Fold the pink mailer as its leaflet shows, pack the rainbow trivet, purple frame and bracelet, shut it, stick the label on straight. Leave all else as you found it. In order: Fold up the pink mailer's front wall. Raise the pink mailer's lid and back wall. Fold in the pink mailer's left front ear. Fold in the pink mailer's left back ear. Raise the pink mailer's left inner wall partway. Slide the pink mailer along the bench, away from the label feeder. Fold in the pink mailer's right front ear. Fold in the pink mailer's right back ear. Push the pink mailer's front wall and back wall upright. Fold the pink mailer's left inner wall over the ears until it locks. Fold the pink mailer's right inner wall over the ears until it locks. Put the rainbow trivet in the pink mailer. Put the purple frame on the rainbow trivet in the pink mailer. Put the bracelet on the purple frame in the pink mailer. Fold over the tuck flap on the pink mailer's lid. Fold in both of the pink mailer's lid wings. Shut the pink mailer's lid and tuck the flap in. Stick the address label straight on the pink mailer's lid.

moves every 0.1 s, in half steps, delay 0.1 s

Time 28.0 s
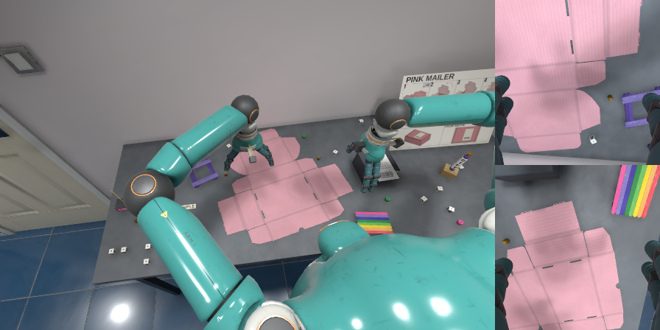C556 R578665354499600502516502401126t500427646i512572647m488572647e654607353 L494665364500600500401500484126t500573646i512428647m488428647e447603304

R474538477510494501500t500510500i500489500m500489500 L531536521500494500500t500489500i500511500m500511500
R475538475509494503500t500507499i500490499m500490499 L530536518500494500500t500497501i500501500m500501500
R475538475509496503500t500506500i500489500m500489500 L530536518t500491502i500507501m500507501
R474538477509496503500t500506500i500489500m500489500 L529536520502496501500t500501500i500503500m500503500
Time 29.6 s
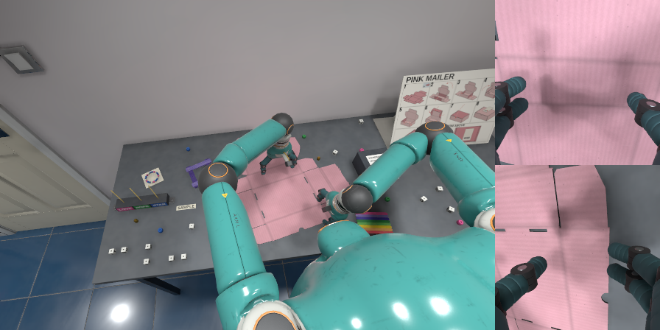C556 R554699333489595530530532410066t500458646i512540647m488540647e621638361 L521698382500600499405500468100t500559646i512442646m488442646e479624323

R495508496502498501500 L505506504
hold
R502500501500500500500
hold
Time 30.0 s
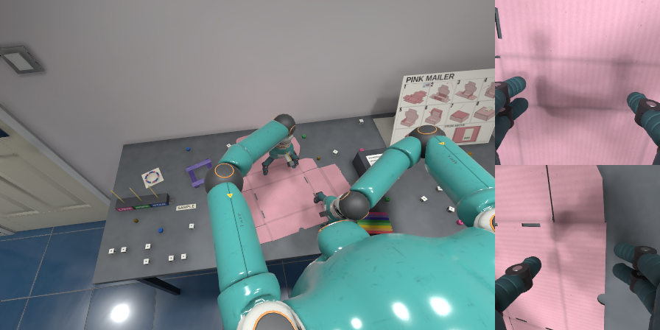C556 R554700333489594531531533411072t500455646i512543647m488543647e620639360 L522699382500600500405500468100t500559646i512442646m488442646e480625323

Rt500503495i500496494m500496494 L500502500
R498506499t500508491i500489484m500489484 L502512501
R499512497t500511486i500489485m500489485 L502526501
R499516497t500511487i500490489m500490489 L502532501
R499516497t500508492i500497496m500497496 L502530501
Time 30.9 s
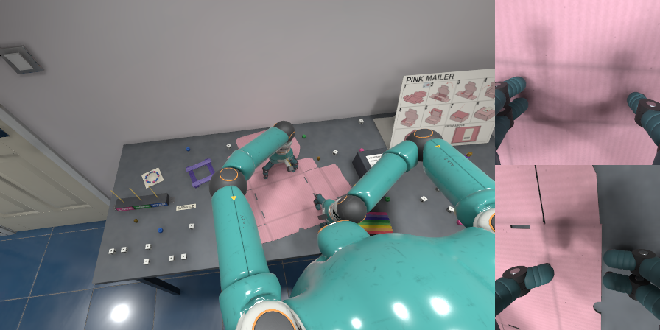C556 R553705332489595531531533411043t500470631i512530631m488530631e619642360 L522707383500600499405500467100t500559646i512442646m488442646e482630323

R499516497t500502496 L500514500
R500516500t500503496i500498499m500498499 L500516500
R500510500t500507497i500493498m500493498 L500518500499500502500
Rt500502499i500499500m500499500
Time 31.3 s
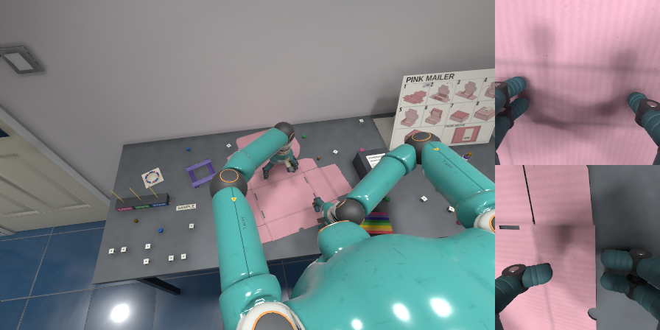C556 R553708331489594531531533411041t500470630i512528630m488528630e619644359 L522707383501600500405501468100t500559646i512442646m488443646e482630322

Ri500502501m500502501 Lm500498501
Lt500499500
Rt500499501 Lm500497501
Li500498501
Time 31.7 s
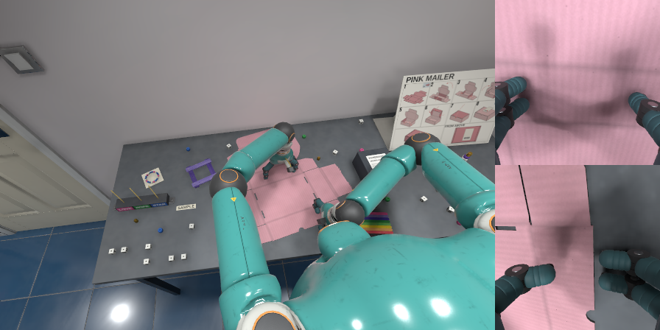C556 R553709330489595531531533411039t500472629i512527631m488527631e619645359 L522707383501600501405501468100t500560645i512443646m488443646e481630322

R500498506
R499498508
R498498506 Lt500498500m500496500
Li500499500
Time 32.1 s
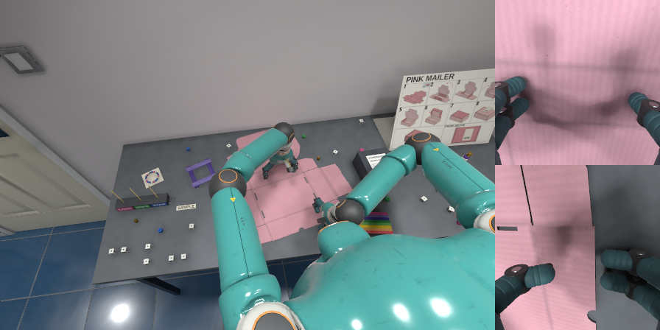C556 R553708331489595531531533411040t500471630i512528631m488528631e619644359 L522707383501600501405502468100t500560645i512442647m488443647e481630322

Lt500498501
hold
Lt500498501m500496500
R501504503
R501506503 Lm500495500
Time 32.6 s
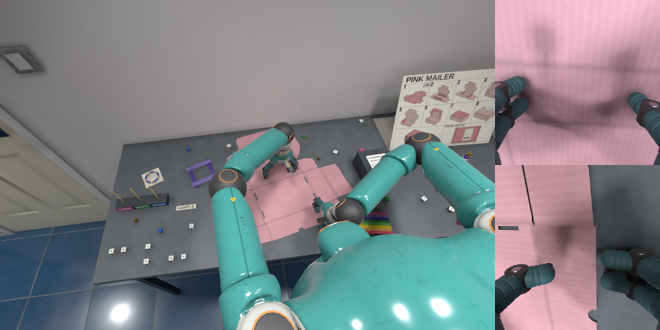C556 R553708331489594531531533411040t500471630i512528631m488528631e619645359 L522707383501600501405501468100t500560645i512442647m488443647e481630322

R501508504
R499508504
R499508502 Lt500498501
R499506502
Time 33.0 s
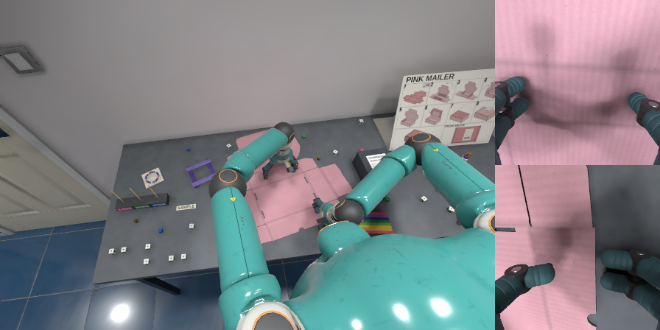C556 R553710331489595531531533411039t500471630i512528631m488528631e619645358 L522707383501600501405501468100t500559645i512442647m488443647e481630322

R499500502 L499502502500500500500m500495500
Lt500497501
R499500504 Lm500499500
Li500501500m500503500
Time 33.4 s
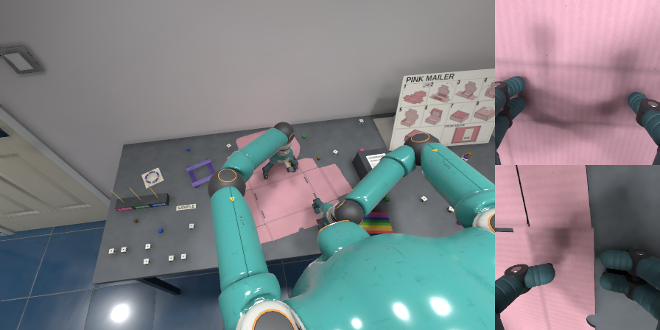C556 R553710331489595531531532411039t500471630i512528630m488528630e619645359 L522707383501600501405501468103t500559646i512441647m488438647e481630323

hold
Lt500498500
L502504501
L502510501m500501500
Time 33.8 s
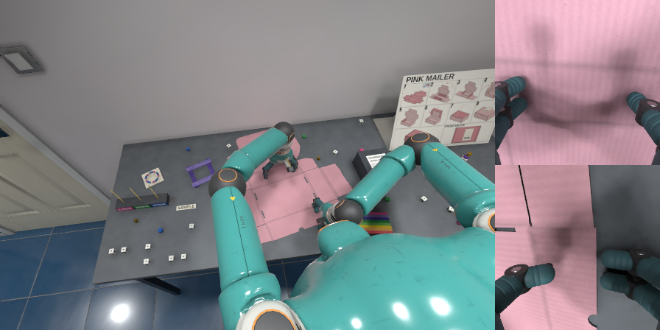C556 R553710331489594531531533411040t500471630i512528631m488528631e619645359 L522707383500600501405501467100t500559646i512442647m488441647e481630322

L501514498498500499500t500499500
L501520498t500497500i500502500m500502500
R499502502 L501524496t500494501i500505501m500505501
R498502506 Lt500494501i500504501
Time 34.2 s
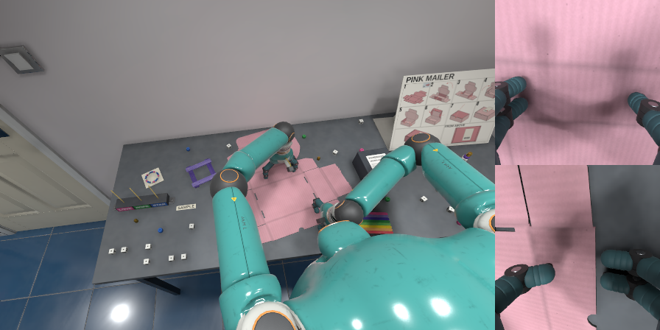C556 R553710331489594531531533411040t500471630i512528631m488528631e619645358 L523707383501600501405501467100t500560645i512443647m488442646e482630322

R498502512 Lt500495501i500502501m500503501
R497500516 Lt500496500m500502500
R495500515 Li500501500
R496502513 Lt500497500m500501500
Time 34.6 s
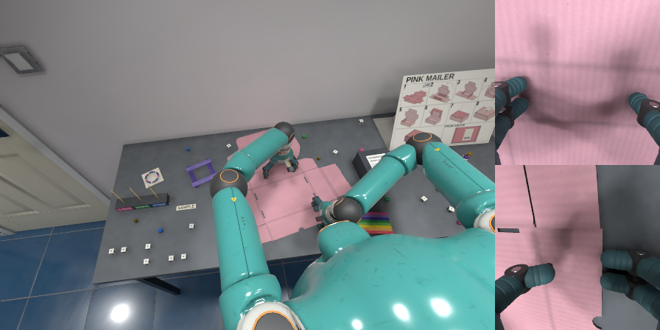C556 R552710333489595530531532411040t500471630i512528631m488529630e620644359 L523707383501600501405502467100t500560645i512443646m488442646e482631322

R495502515 Lt500497501i500500501
hold
R496500511502502501500i500498500m500497500 Lt500498501
R496492511498502499500i500497500
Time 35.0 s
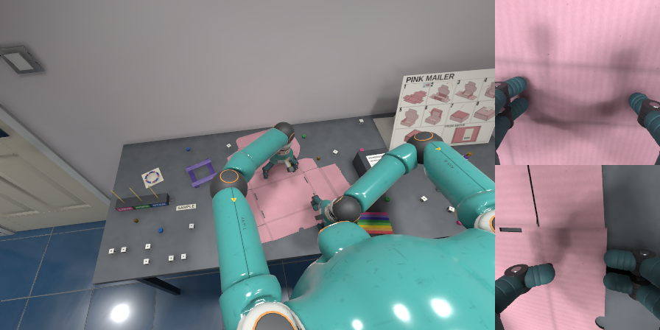C556 R552710334489595530531532410043t500471630i512531631m488531631e620644359 L523707383501600501405501467100t500560645i512443646m488442646e482631322

R496484511496502499500i500496500m500496500
R496476511494502498500i500495499m500495499
R496472513492502497500i500494499m500494499
R493468515491500497500m500493499 Li500499500
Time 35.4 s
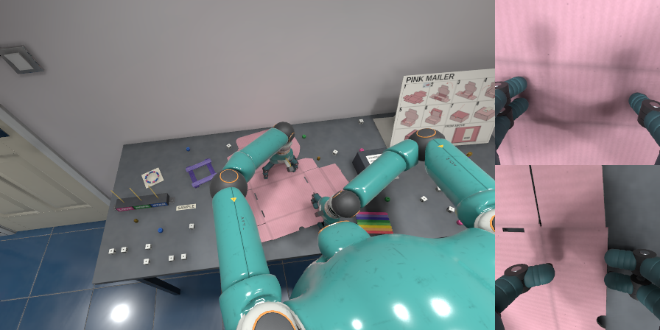C556 R552705334492597525531526409043t500471630i512531632m488532632e620640360 L523707383501600501405502467100t500560645i512443647m488442646e482631322

R492464516491500497500i500493498m500492498
R492460518489502496500i500492498
R490458522487502496500i500492497m500491497 Lm500500501
R489456526486502497500i500492497
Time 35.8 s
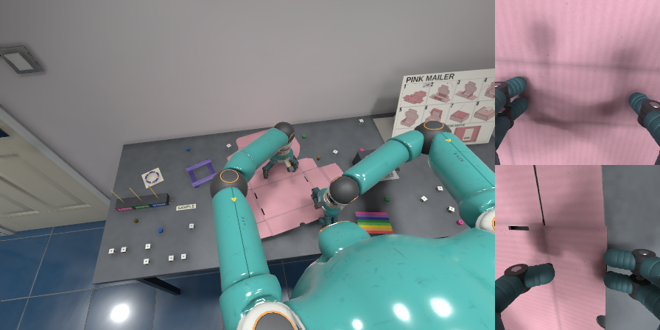C556 R552697335496599515532516407043t500471630i512531632m488531631e621634362 L523707383501600501405501467100t500560645i512443646m488442646e482631322

R489454528486502497500i500491497m500490498
R488450530485502495500i500491497m500490498
R487450533483502494500m500490497
R485452537483502494500
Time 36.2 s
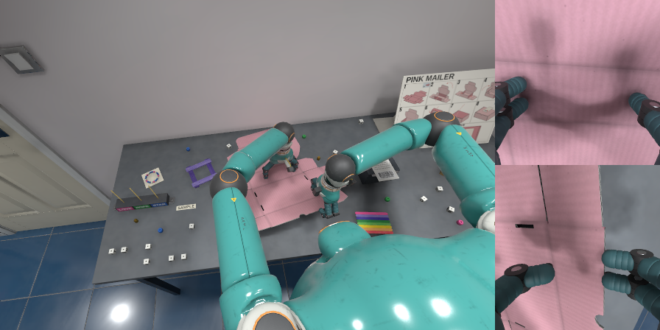C556 R551688339499600505532505406041t500471630i512528631m488529631e622628363 L522707383501600501405501467100t500560645i512443646m488442647e482631322

R486456542483502494500
R485460544484500497500
R486466542486502497500m500492498
R487474538489502496500
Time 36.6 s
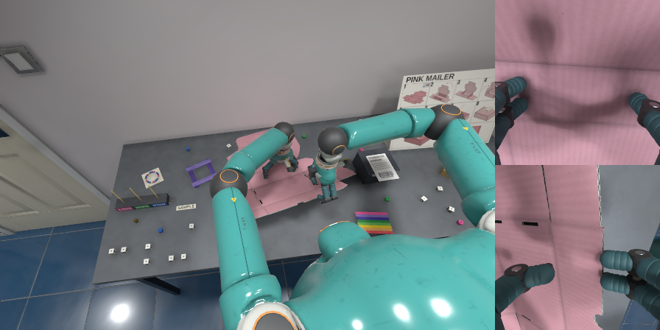C556 R548679345503600491533491406039t500471630i512527630m488528630e621623363 L522707383501600501405501467100t500560645i512443646m488442647e482631322

R489482532491502497500
R492490525494502498500i500495499
R496502513500500500500
R501516496508500503500i500496500
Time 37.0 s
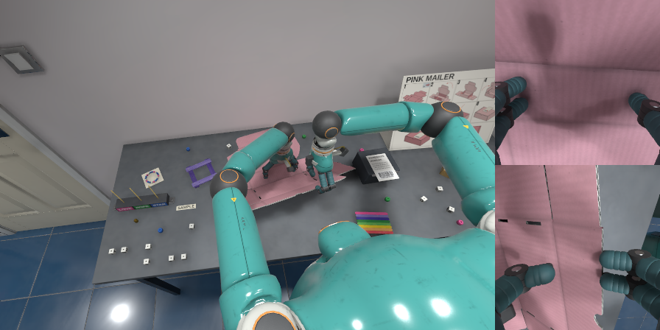C556 R547674349505599484532484407039t500471630i512527629m488527630e619621364 L522707383501600501405501467100t500560645i512443646m488442647e482631322

R506532483513502504500m500493499
R510548472520502504500
R511556466525502506500i500497500
R511558466525500508500m500493498
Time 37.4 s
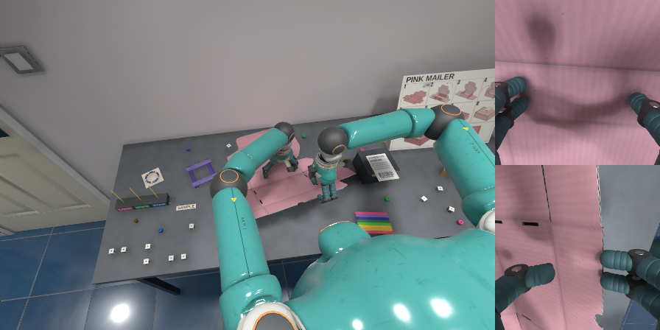C556 R550682342501600497532497405039t500471630i512527630m488528631e622624363 L522707383501600502405501467100t500560645i512443646m488442647e482631322

R511556466525500508500i500497500
R514552465529502508500
R514544465531502508500i500499500m500495498
R513542467530500510500i500502501m500499500
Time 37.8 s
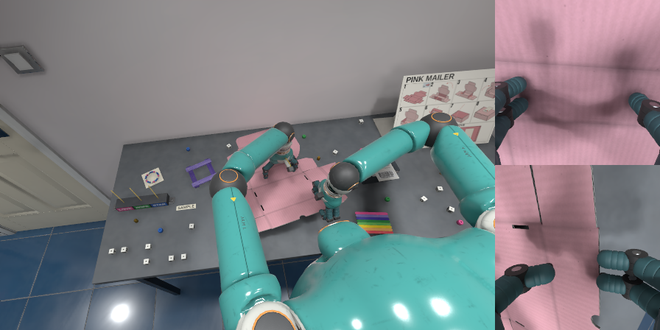C556 R552692335496599515532516406035t500471630i512524630m488523629e621629363 L522707383501600501405501467100t500560645i512443646m488442647e482630322

R513542473528498510500i500503500m500505501
R508534484519500506500m500506502
R502518494508500503500i500502500
hold
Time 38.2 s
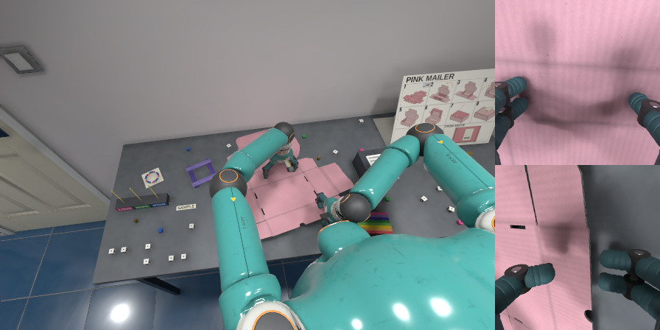C556 R554700331490594532530534411039t500471630i512527630m488527630e617638361 L522707383501600501405501467100t500560645i512443646m488442647e481630322

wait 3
R499502502
R500504500
hold
hold
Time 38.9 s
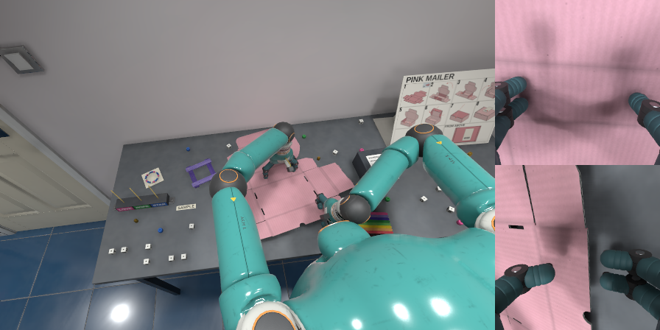C556 R554700331490594532530534411039t500471630i512528630m488528631e617638361 L522707383501600501405501467100t500560645i512443646m488442647e482630322

R504532508501500503500
R504558512505498504500
R501544517508498503500
R492518523508500503500
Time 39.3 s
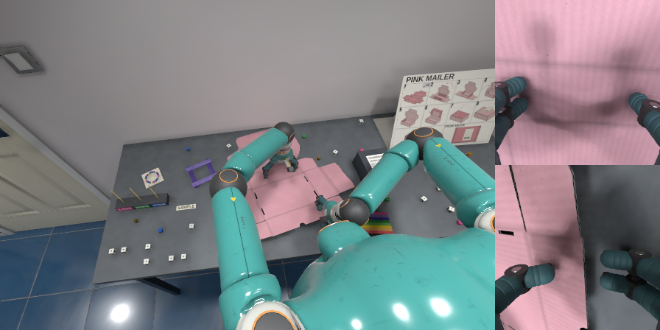C556 R555707332488593534530536412039t500471630i512528630m488528631e619642360 L522707383501600501405501467100t500560645i512443646m488442647e481630322

R489506526508500503500
R489504526508500503500 L499518491
R494502517 L493496477495500503500
R498500506502500501500 L489472456
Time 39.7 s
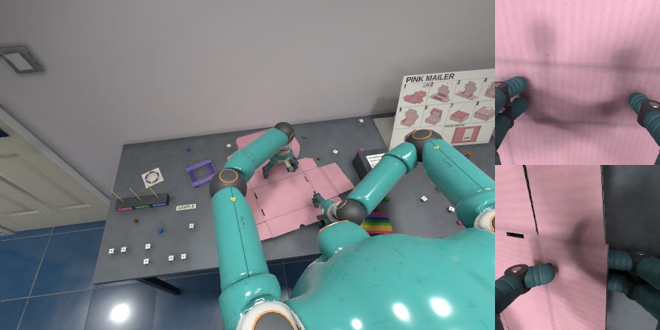C556 R552709337486591540530542414039t500471630i512528630m488528631e619642360 L522707383501600501406501467101t500559645i512442646m488441647e480630322

L481466439497502501500t500501500m500501500
L476478420497502501500t500501500
R501504498 L475500411e431486468
L479508419e441490469
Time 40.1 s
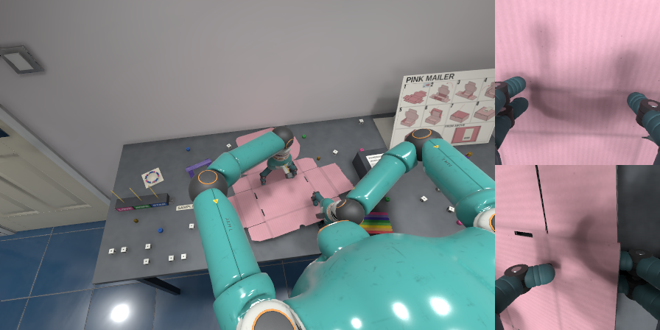C556 R552708337486590540529543414039t500471630i512528630m488528631e619642360 L518702368499600499405499468100t500559645i512442646m488442647e464625317

L487518445e465502480
L494528473
L499532491
L501536496
